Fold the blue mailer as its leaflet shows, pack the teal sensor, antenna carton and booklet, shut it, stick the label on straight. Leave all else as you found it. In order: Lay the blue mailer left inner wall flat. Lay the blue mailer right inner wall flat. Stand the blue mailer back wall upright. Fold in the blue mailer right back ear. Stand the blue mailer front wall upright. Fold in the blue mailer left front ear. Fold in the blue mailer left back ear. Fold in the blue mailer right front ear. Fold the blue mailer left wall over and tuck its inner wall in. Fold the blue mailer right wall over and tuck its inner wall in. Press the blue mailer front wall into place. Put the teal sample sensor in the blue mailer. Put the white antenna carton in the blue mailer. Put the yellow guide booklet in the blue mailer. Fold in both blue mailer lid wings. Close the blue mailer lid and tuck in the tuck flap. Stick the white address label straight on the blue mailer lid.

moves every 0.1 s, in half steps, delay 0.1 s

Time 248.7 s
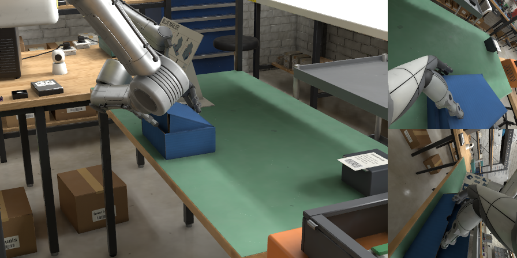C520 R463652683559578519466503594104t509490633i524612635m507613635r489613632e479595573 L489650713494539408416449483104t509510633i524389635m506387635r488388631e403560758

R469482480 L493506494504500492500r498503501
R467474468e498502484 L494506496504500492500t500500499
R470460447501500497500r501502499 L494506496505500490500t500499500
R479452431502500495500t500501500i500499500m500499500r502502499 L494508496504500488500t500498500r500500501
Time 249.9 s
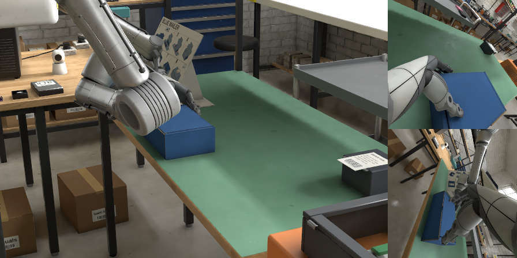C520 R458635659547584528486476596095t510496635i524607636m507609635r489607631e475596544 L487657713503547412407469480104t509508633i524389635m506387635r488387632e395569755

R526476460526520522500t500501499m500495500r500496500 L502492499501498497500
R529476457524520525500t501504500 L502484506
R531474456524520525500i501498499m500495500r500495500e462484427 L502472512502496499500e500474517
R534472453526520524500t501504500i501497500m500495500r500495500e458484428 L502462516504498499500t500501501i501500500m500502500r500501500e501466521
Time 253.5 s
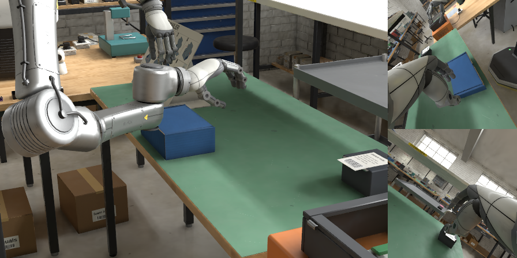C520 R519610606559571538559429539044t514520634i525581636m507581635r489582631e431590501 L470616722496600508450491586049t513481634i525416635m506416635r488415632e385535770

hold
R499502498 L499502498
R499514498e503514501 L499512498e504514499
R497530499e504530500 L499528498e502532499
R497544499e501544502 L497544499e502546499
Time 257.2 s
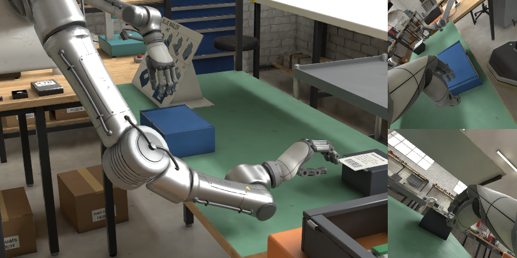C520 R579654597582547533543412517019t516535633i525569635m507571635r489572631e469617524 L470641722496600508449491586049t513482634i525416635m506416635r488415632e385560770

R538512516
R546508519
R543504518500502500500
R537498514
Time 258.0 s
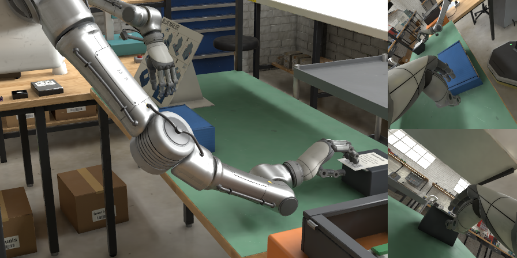C520 R593657603582546533543411517026t515530634i525572635m507571635r489572631e484612536 L470642722496600508449491586049t513482634i525416635m506416635r488415632e385560770

Rr500495500e507496508
Ri500496500m500495500r500495500
Rt500503500i500496500m500495500r500495500
Ri500496500m500495500r500495500
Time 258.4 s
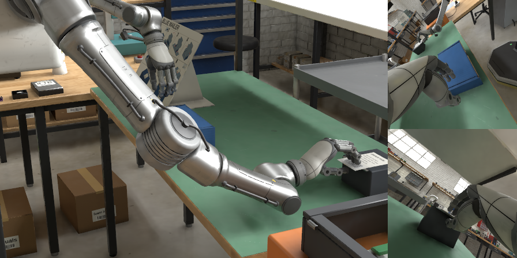C520 R594657603582547533544412517017t516534634i525568635m507566635r489566631e484612536 L470641722496600508449491586049t513482634i525416635m506416635r488415632e385560770

R497498499t500502500i500496500m500495500r500495500
Rt500503500i500496500m500495500r500495500
Rt500503501i500496500m500499500r500495500
Ri500496500r500495500
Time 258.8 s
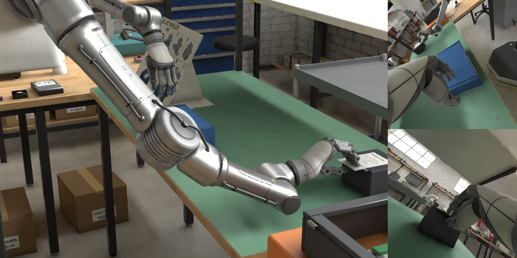C520 R594657603582547533544412517010t516536634i525563635m507561636r489561631e484612536 L470642722496600508449491586049t513482634i525416635m506416635r488415632e385560770

Rt501504500i500495500m500501499r500496500
Rt501506500i500495500r500500499
Rt501506500i500501500r500500499
Rt501505500
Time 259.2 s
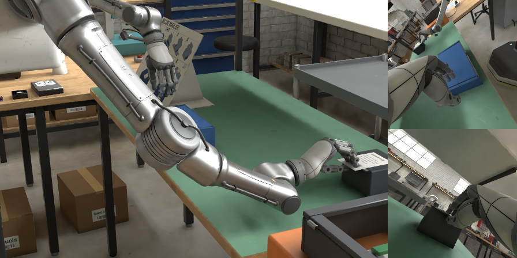C520 R594656603582547533543412517004t517540634i525559636m507562635r489558632e484612536 L470642722496600508449491586049t513482634i525416635m506416635r488415632e385560770

Rt500505498i499494498m500499500
Rt502517493i497485495m500495498r500497499
Rt503528486i496478491m499491496r500495498
Rt503531484i495478490m499491496r500494498
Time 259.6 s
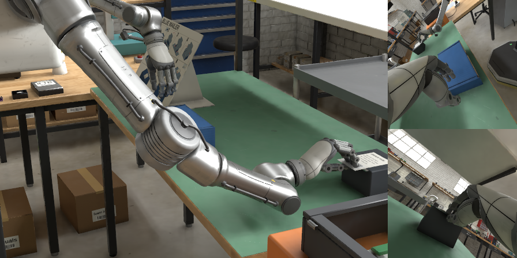C520 R594656603582546533543411517000t518545634i525559636m507560635r489558631e484612536 L470642722496600508450491586049t513482634i525416635m506416635r488415632e385560770

Rt503530485i497478490
Rt503529485i500478490
Rt502529485i495479490
Rt502529485r500494498
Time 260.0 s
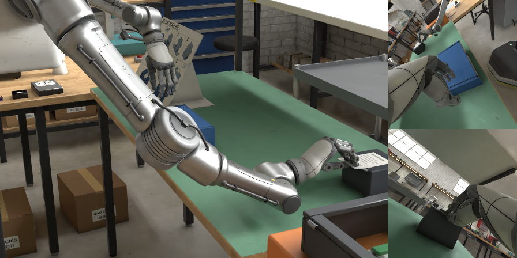C520 R594656603583546533543411516000t518546633i527558636m506559634r489557631e484612536 L470642722496600508449491586049t513482634i525416635m506416635r488415632e385560770

Rt502529485
R497504499t502529485
R492496496t502529485r500494497
R487486494t502529485
R478474493t502529485m500494497
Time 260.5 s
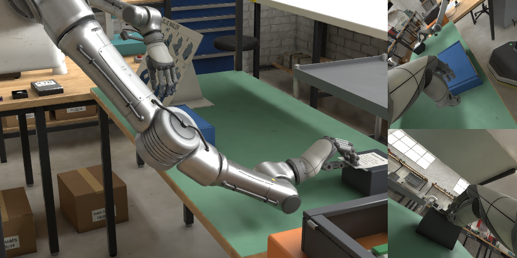C520 R594655603582546533543411516000t518546633i527557635m506558634r488557631e484612536 L471642722496600508449491586049t513482634i525416635m506416635r488415632e385560770

R468464489t502529485
R464454484t502529485r501496499
R462450484t501528486r500499500
R460446483t501527486m500492496
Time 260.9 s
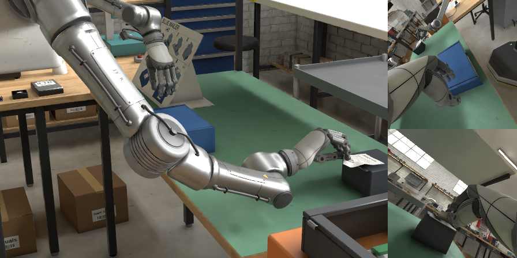C520 R587646600582547532544412517000t518548633i527557635m506559634r489552629e477612525 L470641722496600508449491586049t513482634i525416635m506416635r488415632e385560770

R452442481t501527486r500499500
R441434475t501527486r500499500
R430428473t501527486
R428438474t501527486
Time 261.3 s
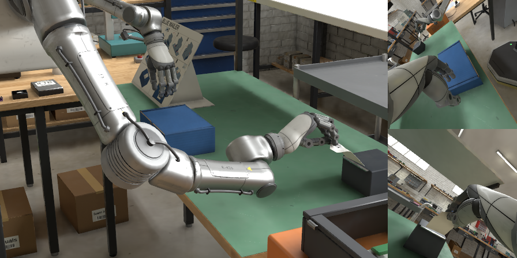C520 R576634595582548532544412517000t518547633i527557635m507559634r489551629e465613514 L471642722496600508450491586049t513482634i525416635m506416635r488415632e385560770

R430456479500498500500t501527486i493480490r500499500e438508466
R432472489t501527486e438512478
R430480501500500500500t501526486e440518488
R426482515501500502500t501526486r500499500e442522500
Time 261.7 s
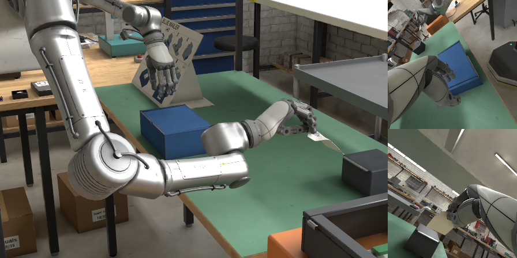C520 R562627593581548533545413518000t518547633i526557635m507559634r489550629e452615508 L470641722496600508449491586049t513482634i525416635m506416635r488415632e385560770

R423484527499500503500t501526487e441528509
R417484542499500503500t501526487e440534522
R413486554t501526487r500501500e444538532
R411486565501500502500t501526487e448538543
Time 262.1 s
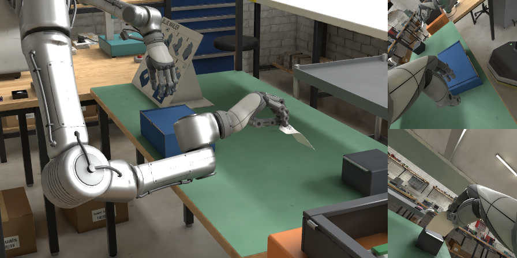C520 R545624601580551532547414519000t518547633i526557635m507559634r489550629e439622512 L470642722496600508449491586049t513482634i525416635m506416635r488415632e385560770

R409488577499500503500t501526487e451538552
R407488588499500503500t500526487r500499500e454540564
R403490600499500503500t500526487e455542579
R401492612499500503500t500526487e453544592
